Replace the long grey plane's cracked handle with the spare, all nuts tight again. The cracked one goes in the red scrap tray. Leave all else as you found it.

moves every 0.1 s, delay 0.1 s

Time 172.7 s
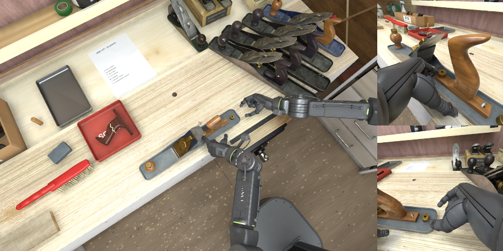C572 R556727340435571473461500592019t513518604i513561606m505537562r491533556l482532550e664675311 L526736315496571570600500506056t513507604i511414605m506463562r491466555l482467550e544698211

L500499512i502501501
L497499515i504503501
L494499508i504505502
L490499494i504507503
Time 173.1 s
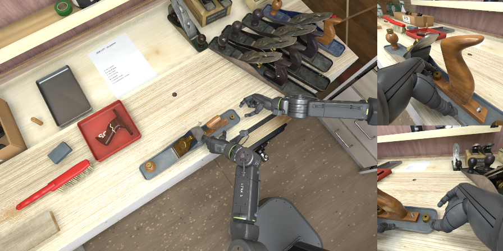C572 R556727340435571473461500592019t513518604i513561606m505537562r491533556l482532550e664675311 L525736319496571570600500506057t513507604i512410603m506463562r491466555l482467550e545697214

L490500485i502507502
L492499486
Li499501500
L499499497i498498499
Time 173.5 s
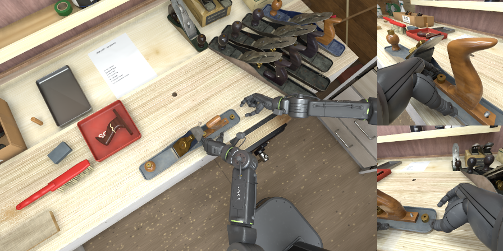C572 R557727340435571473461500592019t513518604i513561606m505537562r491533556l482532550e664675311 L522736316496571570600500506053t513507604i515418606m506463562r491466555l482467550e543697212

Li498497499
Li499498500
L501499497
L507499492
